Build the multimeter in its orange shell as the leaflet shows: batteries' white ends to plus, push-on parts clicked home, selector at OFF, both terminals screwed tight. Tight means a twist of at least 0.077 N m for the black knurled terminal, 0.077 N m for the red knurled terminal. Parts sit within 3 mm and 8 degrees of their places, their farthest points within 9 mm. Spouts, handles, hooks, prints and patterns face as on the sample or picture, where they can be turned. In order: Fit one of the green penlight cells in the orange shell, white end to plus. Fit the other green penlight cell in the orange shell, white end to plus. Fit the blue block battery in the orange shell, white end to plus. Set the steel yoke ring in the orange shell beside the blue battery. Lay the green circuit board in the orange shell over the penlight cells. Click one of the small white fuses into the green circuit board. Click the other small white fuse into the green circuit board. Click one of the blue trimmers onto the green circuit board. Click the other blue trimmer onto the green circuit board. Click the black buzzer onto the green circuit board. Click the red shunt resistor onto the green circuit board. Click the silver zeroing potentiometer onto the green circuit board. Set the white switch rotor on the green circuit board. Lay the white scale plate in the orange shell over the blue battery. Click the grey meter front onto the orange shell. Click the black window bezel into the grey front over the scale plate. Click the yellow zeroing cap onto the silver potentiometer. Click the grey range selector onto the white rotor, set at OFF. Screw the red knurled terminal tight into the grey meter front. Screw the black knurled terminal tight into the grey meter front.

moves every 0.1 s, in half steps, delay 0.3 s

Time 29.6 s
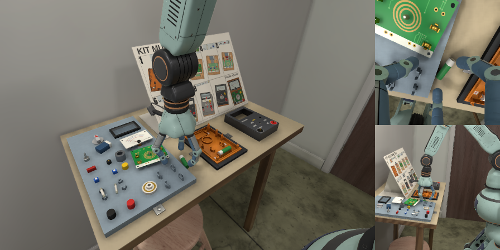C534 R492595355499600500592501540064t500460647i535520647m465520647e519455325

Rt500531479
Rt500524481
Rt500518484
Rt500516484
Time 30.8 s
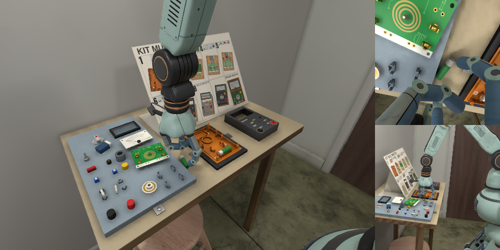C534 R492595356499600500592501540056t500528602i535520647m465520647e519455325

R500510500
R500510500t500500501
R500510500
R500510500t500501502
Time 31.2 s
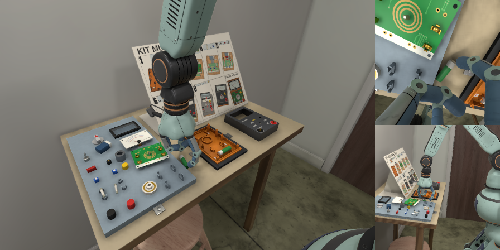C534 R492596355499600500591501541056t500527599i535520647m465520647e519456326

R500510500t500501502
R500508500t500501502
R500508500
R500506500
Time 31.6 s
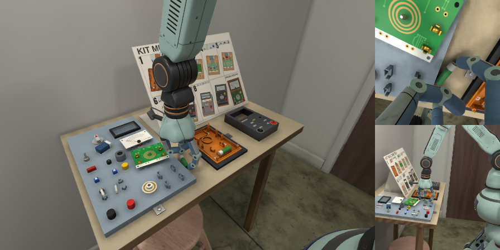C534 R492599355500600500591501541056t500528600i535520647m465520647e518458327

R500504500
hold
hold
hold
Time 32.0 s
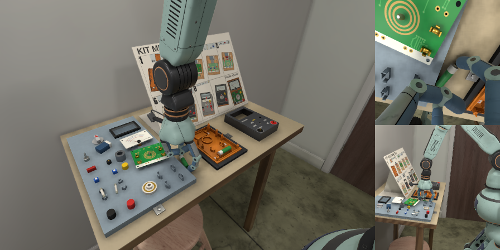C534 R492600355499600500591501541057t500529602i535520647m465520647e517459327

hold
Ri493496500m507496500
hold
hold
Ri496497499
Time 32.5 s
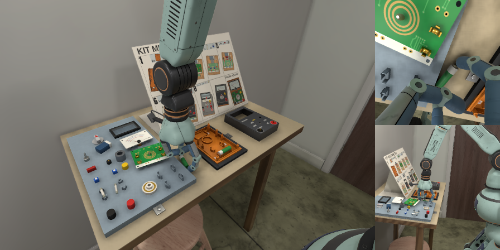C534 R492601355499600500591501541057t500529602i535520647m465520647e517459328

Ri494497499m506497499
Ri491496498m508497498
Ri489496498m510496498
Ri488497497m511497497
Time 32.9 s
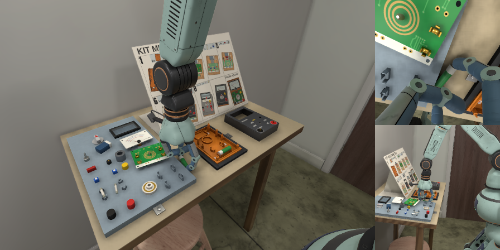C534 R492600355499600500591501541050t500529602i530517647m470517647e517459327

Ri487499497m513497497
Ri486501496m514498496
hold
hold
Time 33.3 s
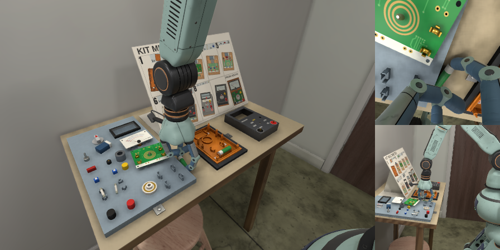C534 R492601355499600500591501541047t500529602i529514647m470515647e517459328

R502490499500506500500
R509480501500516500500
R532474508500536500500
R553474513500558500500
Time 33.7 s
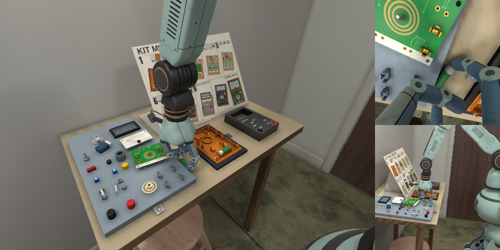C534 R492601355499600500591501541048t500529602i529516647m470515647e517459328

R566480519498568501500
R568486524497570499500
R565488534499574498500
R558488543499572498500
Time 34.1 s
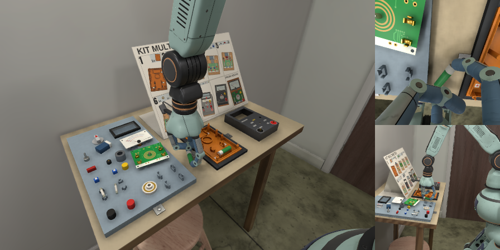C534 R499596357499600500599501516048t500529602i529516647m471515647e522455326

R549490555499572498500
R542494559499570498500
R531506551500560500500
R522516537500548500500
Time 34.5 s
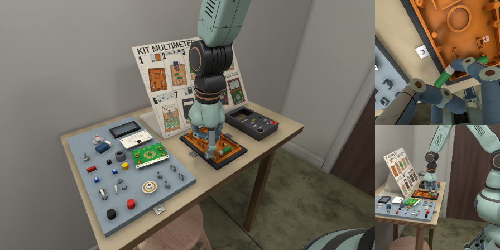C534 R512593364499600499593501463048t500529602i529516647m471515647e531452329

R512520521501534497500
R505518509501518497500
R501508502500506500500
R500502500500502500500
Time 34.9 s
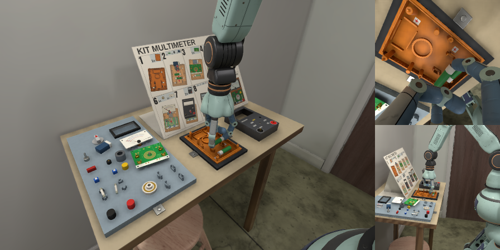C534 R520594374499600499567500426048t500529602i529517647m471515647e535455334

hold
hold
hold
R498502501502496499500
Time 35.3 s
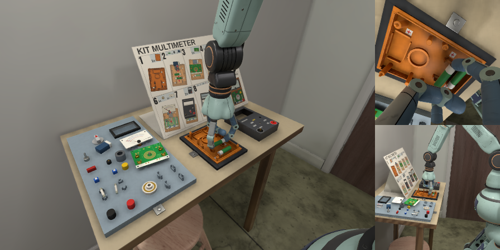C534 R520596376499600499560500420047t500529602i529517647m471515647e535457336

R496504501502492499500
R498508501
R500510500
R500510500
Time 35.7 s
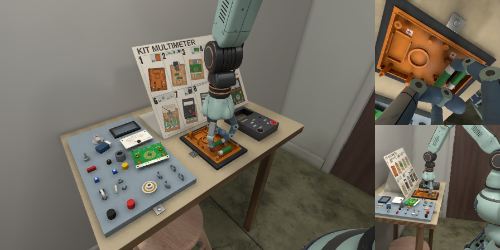C534 R520596376500600500561500421048t500529602i529517647m471515647e535457336

R500510500
R500508500
R500500500i498499500m503501500
Ri497499500m504502500
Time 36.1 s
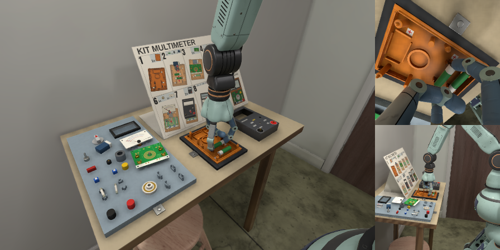C534 R520598376500600500563500422047t500529602i529517647m471515647e534459337

R500500500i496498499m506503500
Ri494498498m508503499
Ri492498498m510502499
Ri490497497m511501498
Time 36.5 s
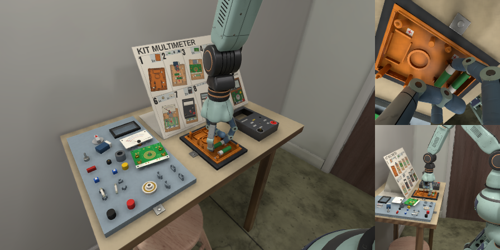C534 R520598376500600500563500422049t500529602i530517647m470516647e534459337

Ri499501499m502504499
Ri501503499m499506499
Ri504504499m496507499
Ri506504500m494506500
Ri505503501m493502501
